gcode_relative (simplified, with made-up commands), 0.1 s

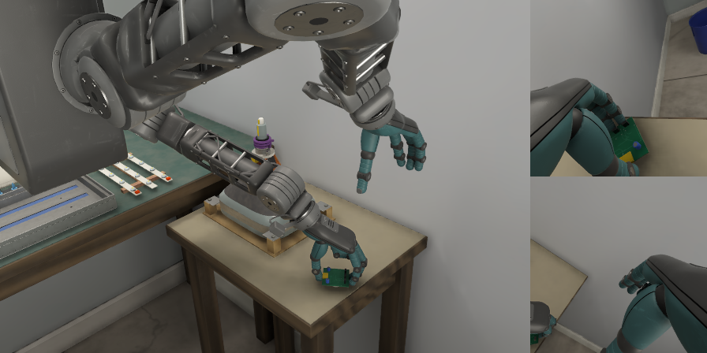R 398 -363 295, 0 0 -100, 100 0 0, 96, tips 15 -12 123, 21 106 124, 4 106 125, -13 107 122. L 400 -264 18, 2 -3 -100, -60 80 -3, 51, tips 15 -10 125, 24 -77 126, 6 -76 126, -10 -40 65. Base. Camera -241 -804 714, 57 67 -48, 74 -67 -6

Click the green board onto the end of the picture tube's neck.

T2 G91 G1 X0.0 Y0.0 Z6.0 A0.0 B0.0 C0.0 S36.6
T2 M100 (thumb) 0.1 1.2 0.1
